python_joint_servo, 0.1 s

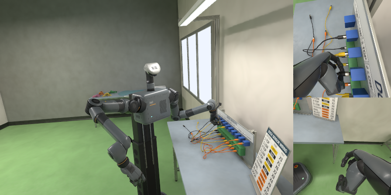R joints 14 106 -39 106 123 -47 -16, 423 -450 194, -38 17 -91, 89 34 -30, 12, tips 18 26 107, 26 66 109, 6 44 75, -13 40 67. L joints -23 24 36 123 31 -104 150, 300 583 172, 69 4 -73, 72 -19 67, 0, tips 14 -36 107, 25 -57 110, 6 -45 64, -14 -43 57. Torso joints 810. Base. Camera 1196 -892 849, -79 58 -22, 61 79 -9
right.servo_j([0.251, 1.850, -0.678, 1.857, 2.150, -0.822, -0.271])
right.gripper.move(0.012)
right.move_thumb(0.018, 0.026, 0.107)
right.move_index(0.026, 0.066, 0.109)
right.move_middle(0.006, 0.044, 0.075)
right.move_ring(-0.013, 0.040, 0.067)
left.servo_j([-0.410, 0.419, 0.632, 2.148, 0.535, -1.814, 2.626])
left.gripper.move(0.000)
left.move_thumb(0.014, -0.036, 0.107)
left.move_index(0.025, -0.057, 0.110)
left.move_middle(0.006, -0.045, 0.064)
left.move_ring(-0.014, -0.043, 0.057)
torso.move(0.810)
base.move(0.000, 0.000, 0.000)

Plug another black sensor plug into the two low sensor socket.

right.servo_j([0.256, 1.839, -0.677, 1.853, 2.137, -0.828, -0.263])
right.gripper.move(0.013)
right.move_index(0.026, 0.067, 0.109)
right.move_middle(0.006, 0.044, 0.074)
right.move_ring(-0.013, 0.040, 0.068)
left.servo_j([-0.411, 0.413, 0.619, 2.152, 0.496, -1.749, 2.620])
left.move_thumb(0.021, -0.057, 0.095)
left.move_index(0.023, -0.034, 0.093)
left.move_ring(-0.013, -0.042, 0.057)
base.move(0.000, 0.000, 0.001)
